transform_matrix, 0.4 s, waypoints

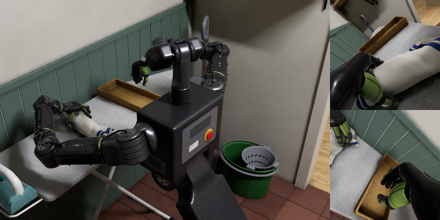R 423 -211 1059, 0 1 -100, 100 9 0, 22, tips 15 28 125, 21 66 125, 4 65 125, -13 66 122, -27 68 109. L 550 50 914, -1 -27 -96, 3 96 -27, 86, tips 15 4 124, 21 -96 127, 4 -98 125, -12 -100 121, -28 -99 105. Base. Camera -701 904 1947, 55 -63 -55, -75 -66 0
right matrix: -0.092 0.996 -0.005 0.423 0.996 0.092 0.008 -0.211 0.009 -0.004 -1.000 1.059; gripper: 0.022; thumb: 0.015 0.028 0.125; index: 0.021 0.066 0.125; middle: 0.004 0.065 0.125; ring: -0.013 0.066 0.122; little: -0.027 0.068 0.109
left matrix: -1.000 0.025 -0.013 0.550 0.028 0.962 -0.273 0.050 0.006 -0.273 -0.962 0.914; gripper: 0.086; thumb: 0.015 0.004 0.124; index: 0.021 -0.096 0.127; middle: 0.004 -0.098 0.125; ring: -0.012 -0.100 0.121; little: -0.028 -0.099 0.105
base: 0.000 0.000 0.000

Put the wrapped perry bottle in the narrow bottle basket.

right matrix: -0.092 0.996 -0.004 0.423 0.996 0.092 0.009 -0.211 0.009 -0.003 -1.000 1.059; gripper: 0.023; thumb: 0.015 0.027 0.124
left matrix: -1.000 0.024 -0.013 0.550 0.027 0.962 -0.273 0.049 0.006 -0.273 -0.962 0.912; gripper: 0.074; thumb: 0.015 -0.005 0.124; index: 0.021 -0.102 0.125; middle: 0.004 -0.089 0.125; ring: -0.012 -0.091 0.121; little: -0.028 -0.100 0.105
